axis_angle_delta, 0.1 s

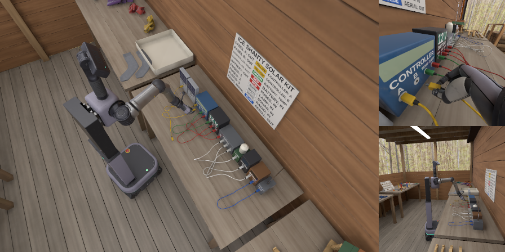R 570 -269 854, 66 -22 -72, -31 -95 0, 2, tips 12 28 104, 14 48 105, 6 37 53, -8 36 47. Base. Camera -215 -951 2340, 38 35 -86, 69 -72 1

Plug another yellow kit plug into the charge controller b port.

position: 1.6 -0.6 -0.5; rotation: 0.09 -0.07 0.99 1.7; gripper: 0.0; thumb: 0.5 2.5 -1.1; index: 0.4 -2.6 -1.4; middle: 0.0 0.0 0.1
base: 0.0 0.0 0.0
